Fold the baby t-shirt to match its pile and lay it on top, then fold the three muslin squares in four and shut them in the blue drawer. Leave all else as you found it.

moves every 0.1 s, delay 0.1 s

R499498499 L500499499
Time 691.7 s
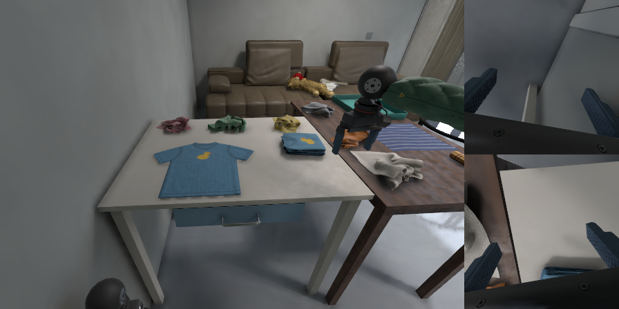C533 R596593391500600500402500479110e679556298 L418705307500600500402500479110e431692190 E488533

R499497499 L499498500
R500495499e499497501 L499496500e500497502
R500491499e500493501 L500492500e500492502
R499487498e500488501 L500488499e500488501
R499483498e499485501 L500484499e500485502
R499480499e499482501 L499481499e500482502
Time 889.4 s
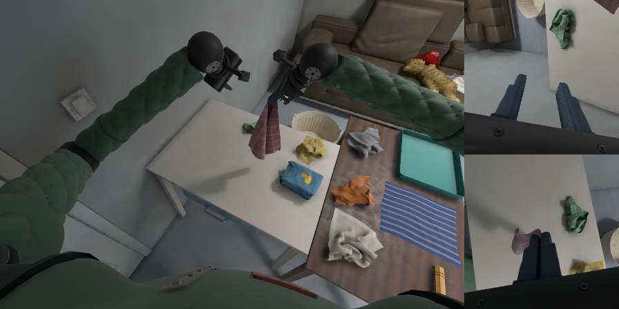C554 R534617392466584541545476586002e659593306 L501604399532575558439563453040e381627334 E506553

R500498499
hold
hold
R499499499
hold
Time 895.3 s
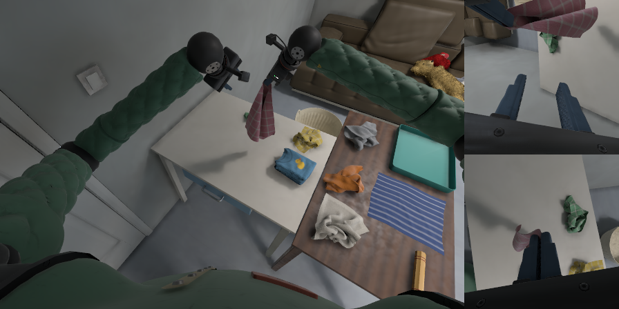C554 R531617416469585543550476583002e648593318 L500604399532574559439564453040e380627333 E506553

hold
hold
hold
hold
hold
hold
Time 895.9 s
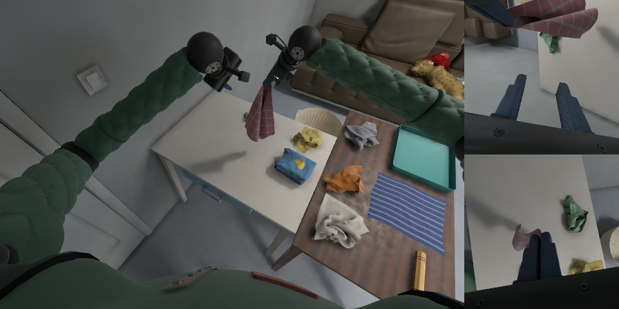C554 R532617416469585543550476583002e648593317 L500604399532574559439564453040e380627333 E506553

hold
L499500499
R499498499500499500500 L499501500499500499500
R499498498501498499500 L498503501498500498500
R500498498501498499500 L497504502498500497500
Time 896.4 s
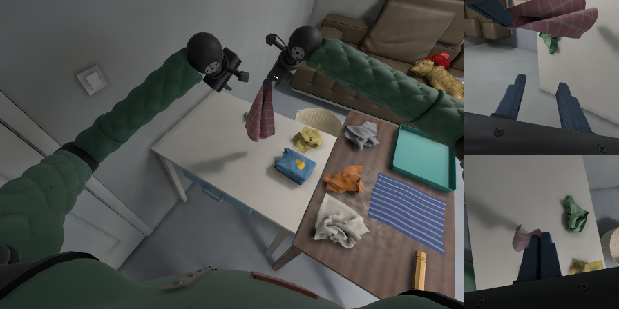C554 R531617416469585543549475584002e648593317 L500605400533575558440564452040e380628332 E506553

R500499498501497498500 L496507502497500497500
R499498499501497498500 L496509503496500496503
R499498499502496498500 L496511504495500495500
R499499499502495498500 L496512505495500495500
R500499499502495497500 L495514506494499494500
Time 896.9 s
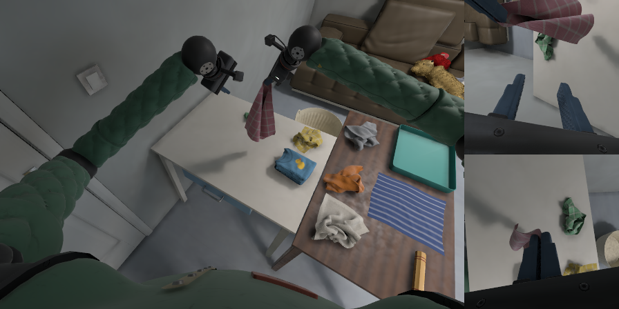C554 R532617416469585543543472586002e648592318 L499610402538576553444564448043e379631329 E506553

R500498499502495497500 L495515506493499494500
R500498498502494497500 L494515507493500494500
R499499498502494497500 L494517507493500493503
R499499499503494497500 L494517507493500493500
R500498499503493497500 L495518506492500493500e500507493
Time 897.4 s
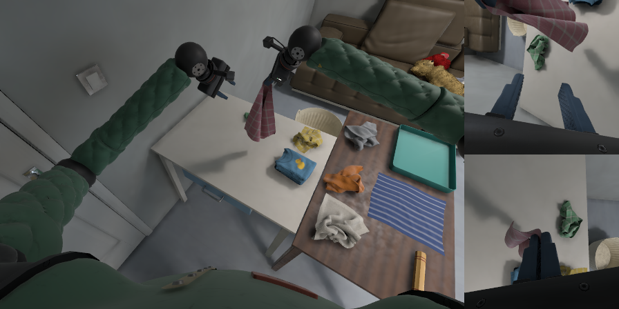C554 R531617416469585543533467588002e649591318 L496619406547577543452563439046e377636324 E506553

R500498498502493496500 L495518507492500492500
R500498499502493496500 L495518507491500492500
R499498499503493497500 L495519507491500493500
R500498499503494497500 L496517507492500493503
R500499498503494496500 L496518506491500493500
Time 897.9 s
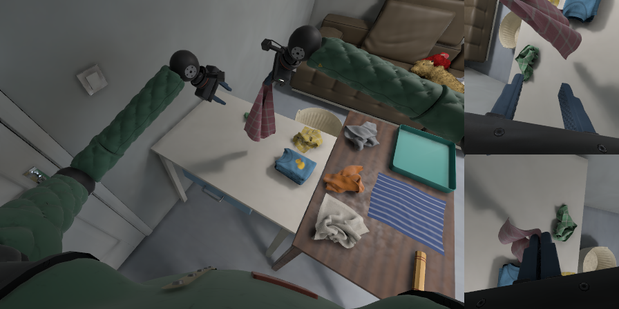C554 R531617416469585543519461590002e649589318 L494629411557576531460558430046e376640318 E506553

R500498498502493496500 L497518505491500493504
R500499498502493497500 L497516505492500493500
R500499499502494497500 L498515504492501494500
R500499499502494497500 L499515503492501494500
R500498499502494497500 L500513503493501494500
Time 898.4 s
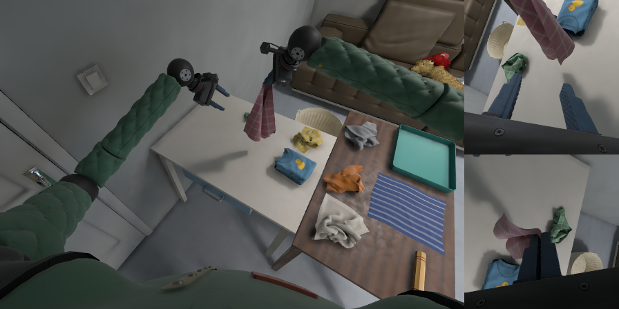C554 R531617416469585543504456590002e650587318 L492640414567572517466550420050e379645314 E506553

R500498498502495498500 L500513502493501495500
R500498498502495498500 L500513502492501495500
R500498499502496498500 L501513502492501494500
R500498499502496498500 L501514502492501494500
R500498499501497498500 L500514502492502494500
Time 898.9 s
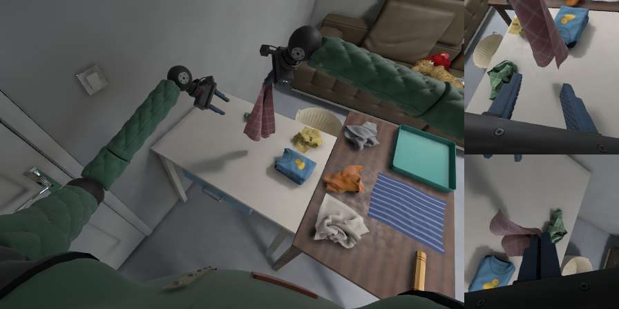C554 R531617416469585543495453588002e650587318 L493648416575566505470541414050e382649313 E506553

R500498498501498498500 L500513502491502493500
R500499498501498499500 L501514501490502493500
R500499499 L501515501491502493500
L501515502491502493500
L501515502490502493500
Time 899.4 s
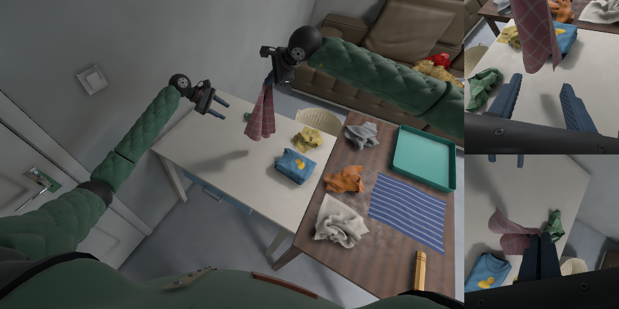C554 R532617416469585543492452587002e650586318 L493656417583556492471530409050e388652312 E506553

L501515502490503493500
L500515501490503493500
L501514501490503493500
L501513501490502493500
L501513502491502493500
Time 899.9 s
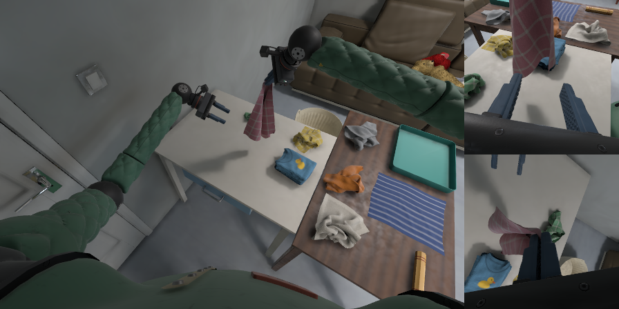C554 R532617416469585543492452587002e650586318 L493664419588543479469518407050e394654313 E506553

L501513501491503493500
L501512501491503494500
L501512501492503494500
L501511501492503494500
L500510501493502495500
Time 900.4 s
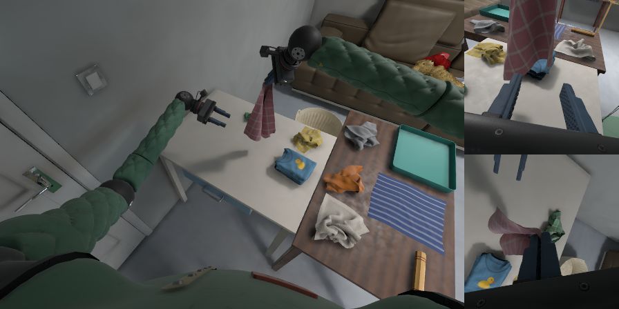C554 R532617416469585543492452587002e650586318 L494672420591526468465505406050e404656316 E506553

L500509500493502495500
L500508500494502496500
L500507500495502496500
L500505500495502496500
L500505500496501497500
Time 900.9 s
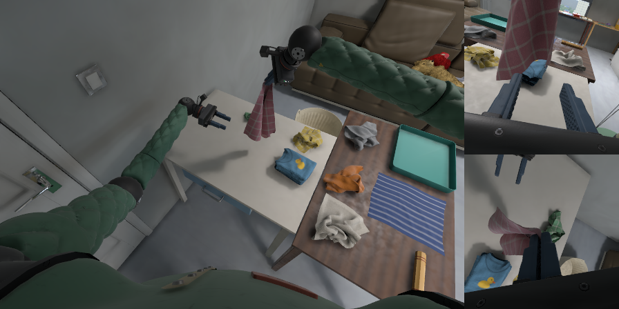C554 R532617416469585543492452587002e650586318 L494677421591515462462497408050e410655319 E506553

L500503500497501498500
L500502499
R499498498 L500500499499500499500
hold
hold
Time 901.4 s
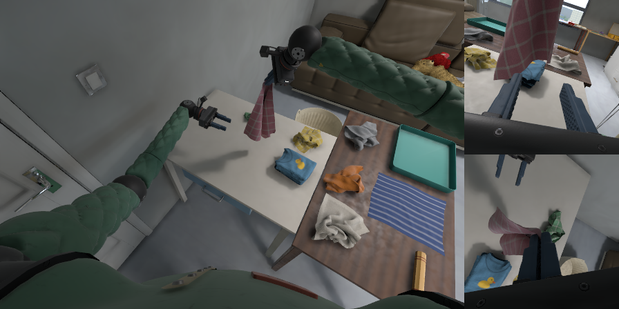C554 R531617416469585543492452587002e650586318 L494678421591511461461495408050e411655320 E506553

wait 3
L500499499
hold
L500498499
hold
hold
L501499498500501500500
L503498497
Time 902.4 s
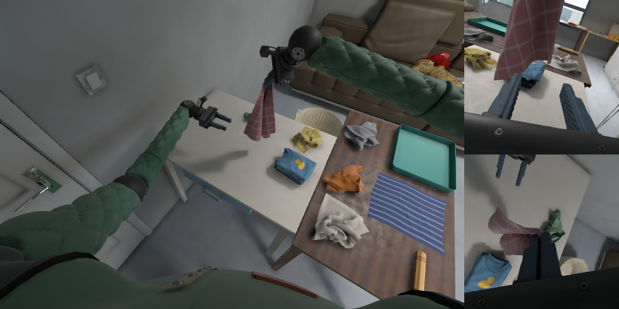C554 R531617416469585543492452587002e650586318 L495678421591511461461495408050e412655320 E506553

L507498494500501500500
L510498492500501499497
L512498491500502499500
L514498490500502499500
L516498489499502499496
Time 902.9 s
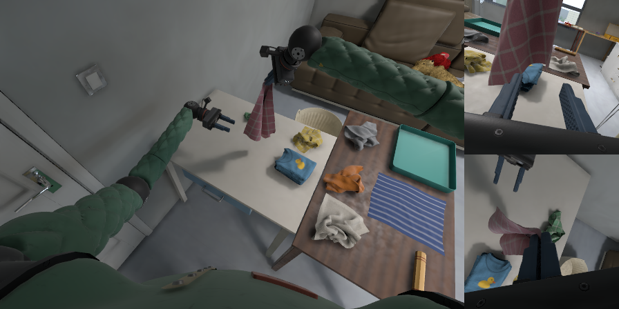C554 R531617416469585543492452587002e650586318 L500678418590510458458495409047e415657319 E506553

L516498488499503499496
L515498489
L515498489500502499500
L514498489
L512498491500501499500
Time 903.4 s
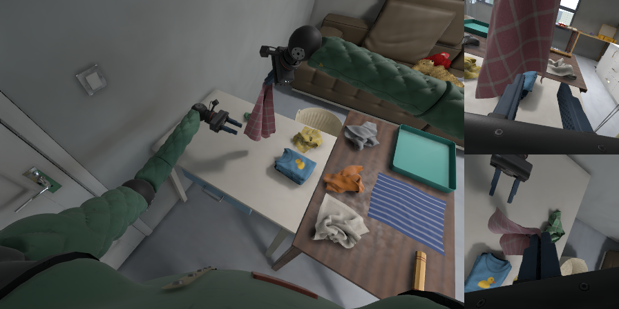C554 R531617416469585543492452587002e650586318 L509678412589508454455495411043e418659317 E506553

L509499492
L508498493500500500496
L508498493
L508498494500500500494
L508499493e507497506
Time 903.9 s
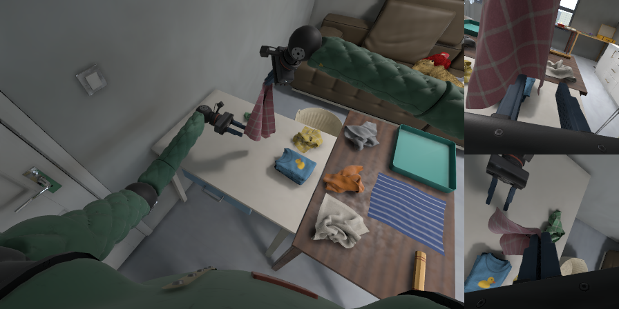C554 R531617416469585543492452587002e650586318 L514678409588508454454495411037e420660316 E506553

L508498493e506497506
L506498495
L505499495
L503499496
L501499497
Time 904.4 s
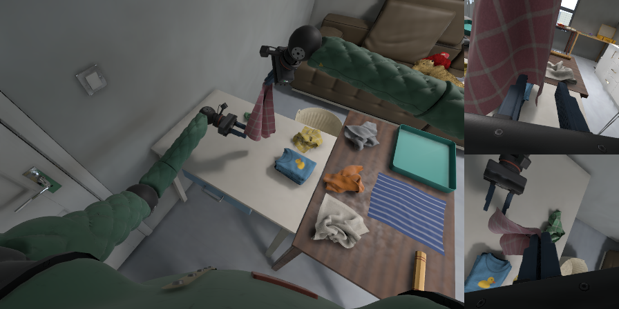C554 R531616416469585543492452587002e650586318 L518678407588508454454495411037e421661314 E506553

L500498498
hold
hold
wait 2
L499499499500500499487
hold
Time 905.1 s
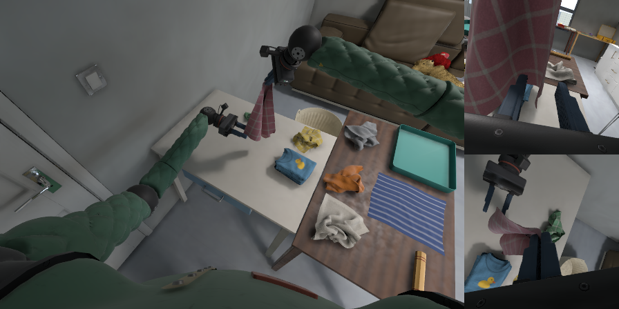C554 R531616416469585543492452587002e650586318 L518678407588508454454495411037e421661314 E506553

L499498499500500500500
L498498499
hold
L499499499500500500488
L499498499
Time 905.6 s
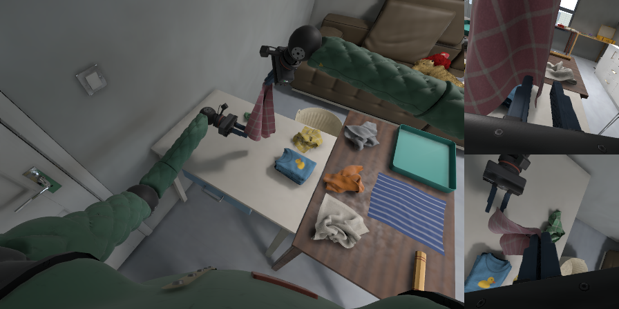C554 R531616416469585543492452587002e650586318 L518678407588508454454495411012e421661314 E506553

L499498499500500500488
hold
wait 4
L498498499501500500500
R498499498 L497498499
R498500497500501500500 L496498499501499501500
